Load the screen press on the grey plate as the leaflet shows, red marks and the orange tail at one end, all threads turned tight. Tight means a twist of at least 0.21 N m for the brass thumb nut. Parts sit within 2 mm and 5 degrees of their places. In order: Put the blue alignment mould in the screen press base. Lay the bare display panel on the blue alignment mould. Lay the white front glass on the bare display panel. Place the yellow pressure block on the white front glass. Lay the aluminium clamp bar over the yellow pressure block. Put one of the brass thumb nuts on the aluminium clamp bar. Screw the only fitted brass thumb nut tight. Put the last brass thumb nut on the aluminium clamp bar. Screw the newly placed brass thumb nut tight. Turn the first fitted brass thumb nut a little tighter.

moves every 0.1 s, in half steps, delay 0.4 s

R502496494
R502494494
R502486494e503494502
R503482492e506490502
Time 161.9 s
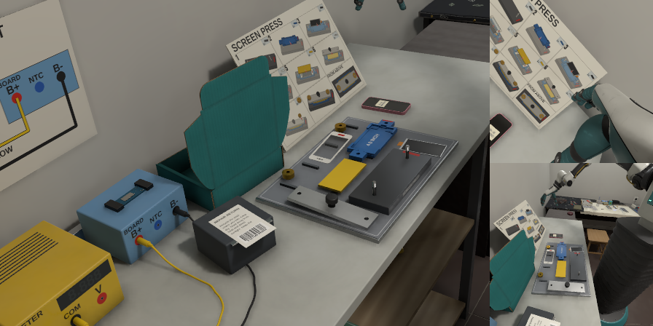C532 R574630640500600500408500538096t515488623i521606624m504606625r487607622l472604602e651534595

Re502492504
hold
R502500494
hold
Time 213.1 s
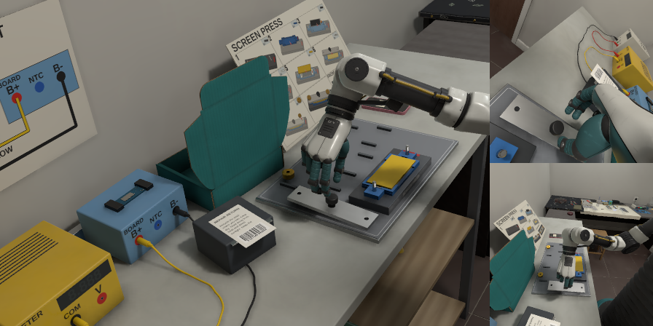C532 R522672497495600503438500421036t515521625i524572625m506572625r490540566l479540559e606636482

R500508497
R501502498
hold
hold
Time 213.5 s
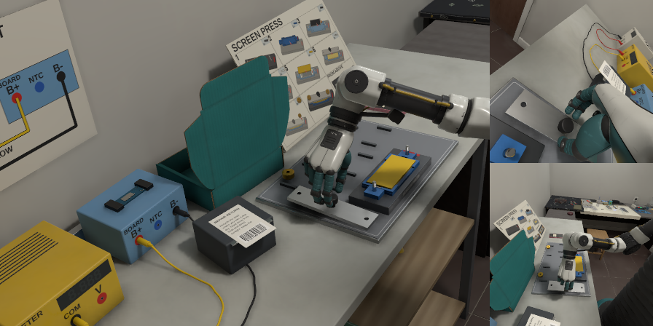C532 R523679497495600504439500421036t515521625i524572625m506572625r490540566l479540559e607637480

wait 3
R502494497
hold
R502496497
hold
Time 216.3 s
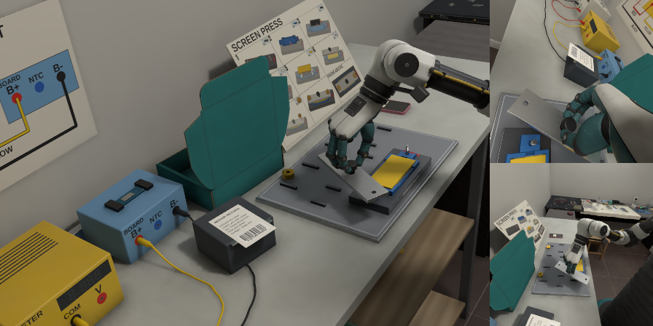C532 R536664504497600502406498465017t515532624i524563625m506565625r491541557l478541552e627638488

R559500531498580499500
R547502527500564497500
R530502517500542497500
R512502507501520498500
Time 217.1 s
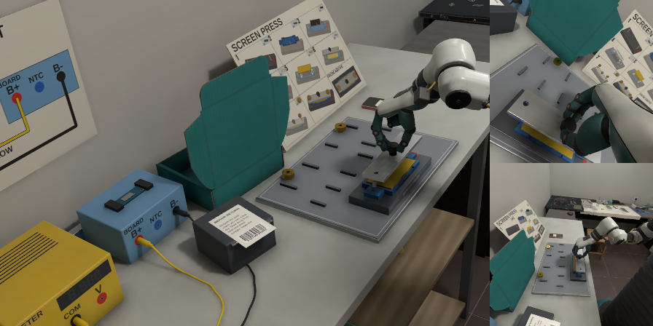C532 R558664516499600500420499560017t515532624i524563625m506565625r490543556l478542551e652639480

hold
hold
R497498498
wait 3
R498506496502498501500
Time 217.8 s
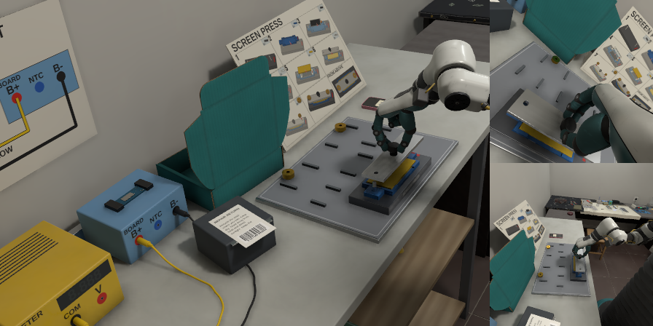C532 R558664516499600500420499561017t515532624i524563625m506565625r490543556l478542551e652639480

R496516495503498502500
R496522495
R497522498
R498516499
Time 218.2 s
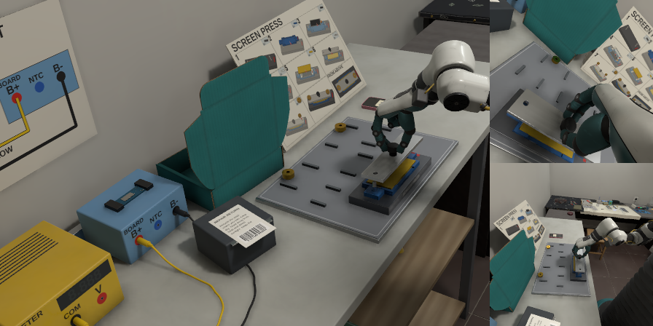C532 R558665516499600500420499561017t515532624i524563625m506565625r490543556l478542551e651639480

R500512500
R500508500
hold
R498500496
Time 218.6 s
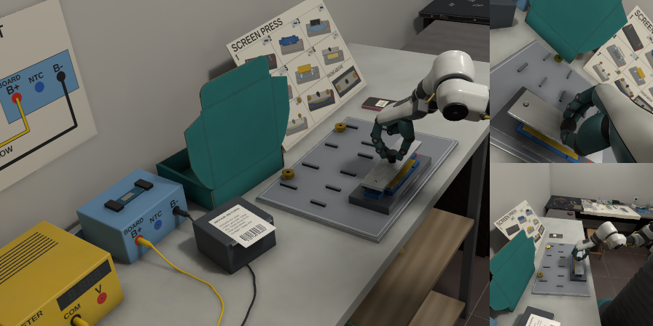C532 R557669516498600502420497560017t515532624i524563625m506565625r490543556l478542551e652641476

hold
R500500497
hold
R501502498
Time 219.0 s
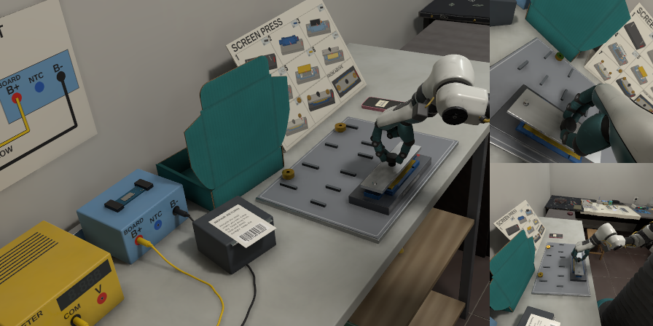C532 R557671516498600501420498560017t515532624i524563625m506565625r490543556l478542551e652641475

R500504497
R500504497
hold
hold
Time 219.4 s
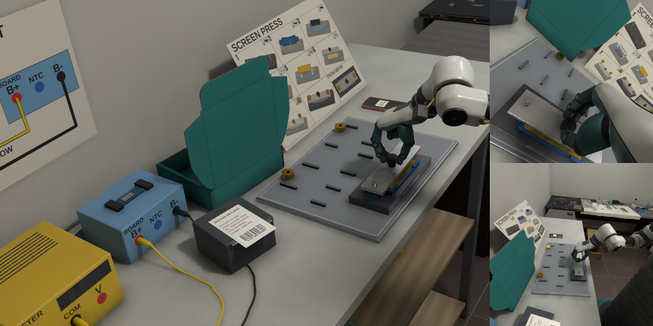C532 R557672516498600502420497560017t515532624i524563625m506565625r490543556l478542551e652641475

R500500500t500516495i498492497
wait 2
R498500499
hold
R500500497
R501500496
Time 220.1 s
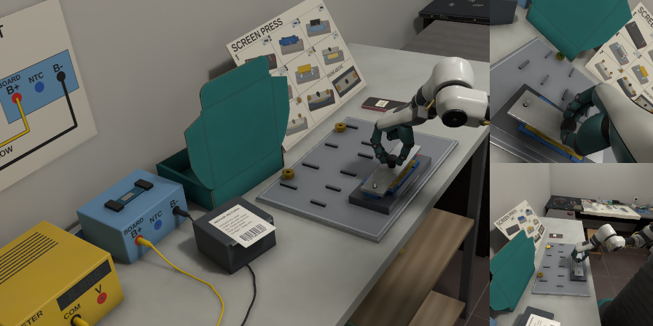C532 R557672516498600502420497560017t515532624i524563625m506564625r490543556l478542551e652641475

R502500497
hold
R501500498
hold
hold
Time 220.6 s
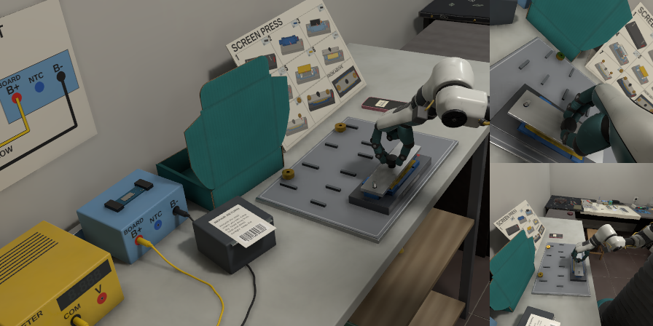C532 R557672516498600502420497560017t515532624i523563625m506565625r490543556l478542551e652641475

R502502501
hold
R500502500
R497502500
R498502499
R500500497
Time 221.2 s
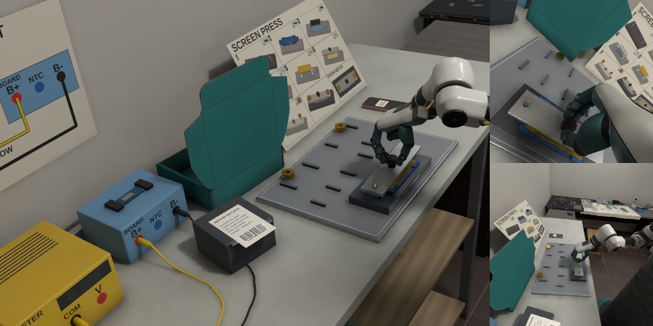C532 R557672516498600502420497560017t515532624i523563625m506565624r490543556l478542551e652641475

R501496496
hold
hold
R500496497
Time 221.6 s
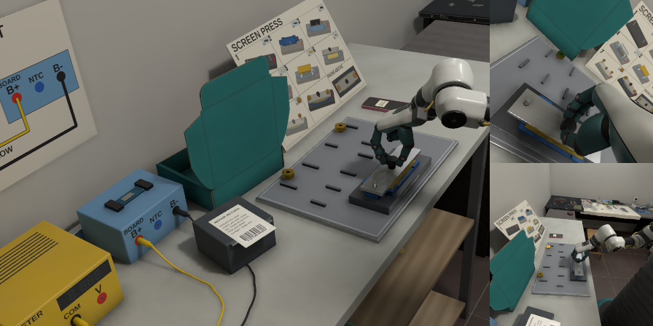C532 R557673516498600501420498560017t515532624i523563625m506565625r490543556l478542551e652641475

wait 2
R500498497t500508498i500496499m500495498
Rt500501500i500499500m500499500
Rt500498500i500502500m500502500
Rt500496500i499504500m500504500
Rt500491500i500508500m500508500r500499502l500499501
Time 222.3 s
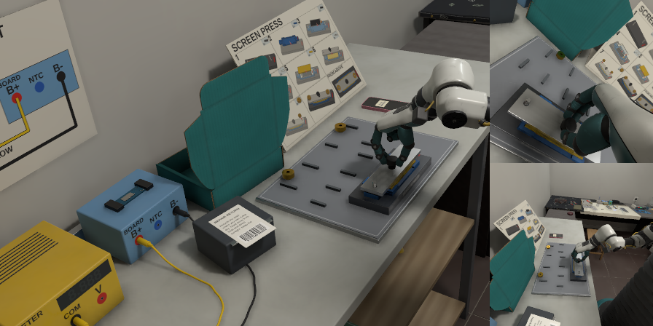C532 R557673516498600502420498560017t515532624i523563625m506565625r490543556l478542551e652641475

Rt500491500i500509500m501508500r500497503l501498505
Ri500505500m501503500r500499505l500499503
Rr500499503l501499505
R498494499r500501505l500499504
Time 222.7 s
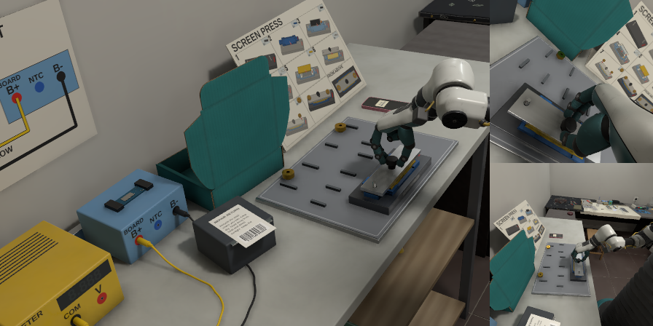C532 R557673516498600502420498560023t514529624i523566625m506568625r490543556l478542551e652641474

R498490499r500499505
R497478500r500499505l500499502
R496464505r500500502l501500501
R490458527r500500501l501500501
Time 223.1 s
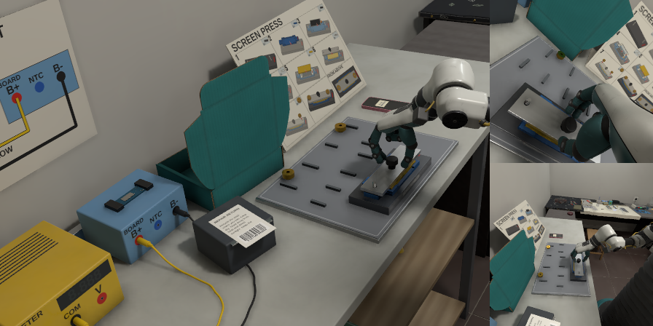C532 R557673516498600502420498560037t514521624i523573625m507573625r490541561l478540556e652641474

R480466562
R470480595500498497500
R463490614
R461494625498500499500
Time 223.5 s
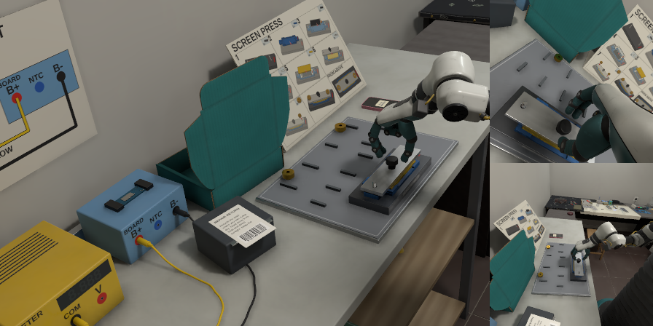C532 R557667518498600502420497560037t514521624i523572625m507573625r490541566l479539559e651639480

R460498627498500499500
R461496625
R461496625
R462498623
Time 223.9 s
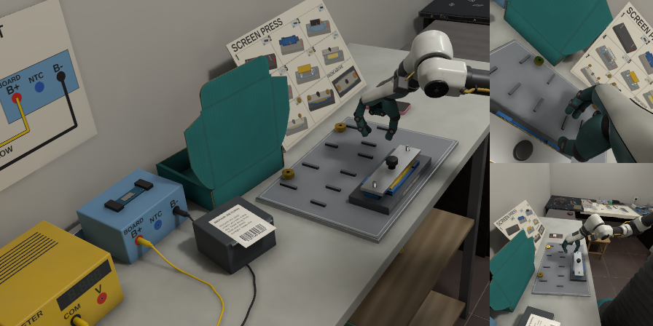C532 R551665536499600501419499559037t514521624i523572625m507573625r490540566l479539559e648633496

R463502619501500498500
R469518596
R478542563
R489558529
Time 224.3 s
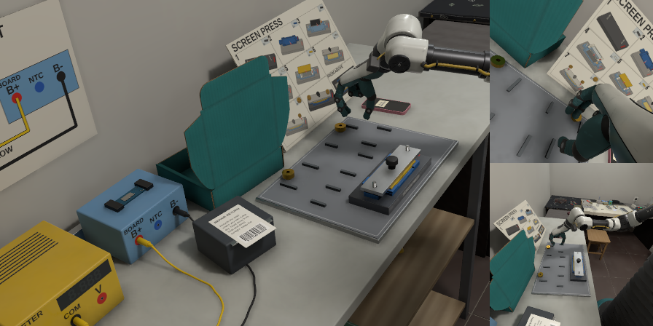C532 R544665562500600500419500559037t514521624i523572625m507573625r490540566l479539559e636626508

R496554509
R500538500
hold
hold
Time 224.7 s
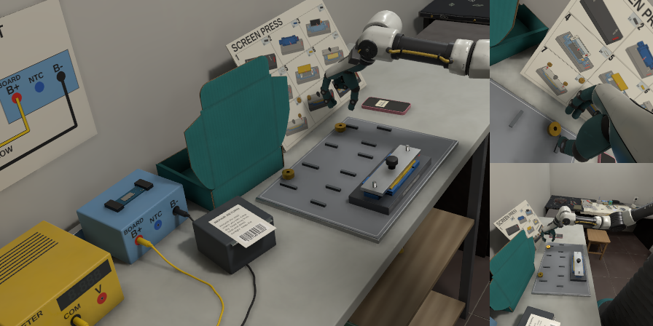C532 R538670579501600499419501559037t514521624i523572625m507573625r490540566l479539559e618621511

hold
hold
hold
hold
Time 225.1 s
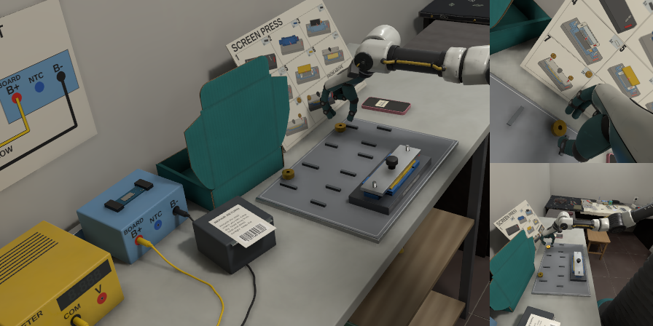C532 R538677580501600500419501559037t514521624i523572625m507573625r490540566l479539559e613621509

hold
R502494497
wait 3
R501510498
R500522497502500501500
R501532496
R501530496
R502522497
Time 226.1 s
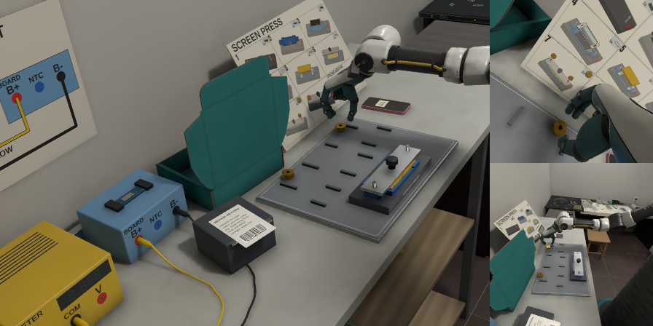C532 R538677580501600500419501559037t514521624i523572625m507573625r490540566l479539559e614621509

R500512497
R501504498
hold
R502496497
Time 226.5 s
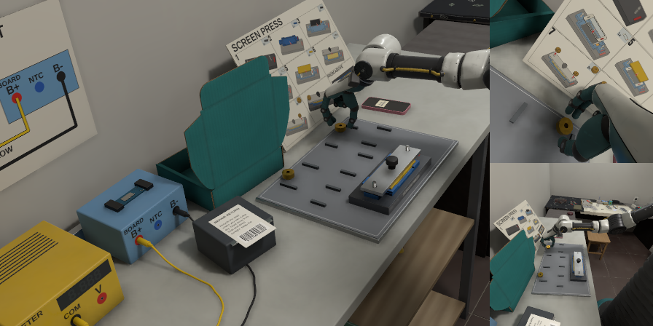C532 R538683580500600500419500559037t514521624i523572625m507573625r490540566l479539559e611622508

hold
Rt501501500
Rt500511500i500490500m500489500
hold
Rt500511500i500489500m500489500
Rt501502499i500501500m500500499
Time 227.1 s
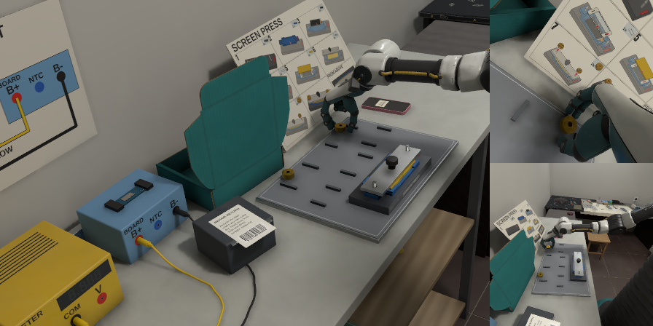C532 R538685580500600500419500559037t515521624i523572625m507573625r490540566l479539559e610622507

Rt501508497i499499499m499498498r500500498l500500498
Rt502514496i499496498m499496497r500500497
R500494497t501513496l501500497
R500492497t501512497i499493498m500493498r500500497
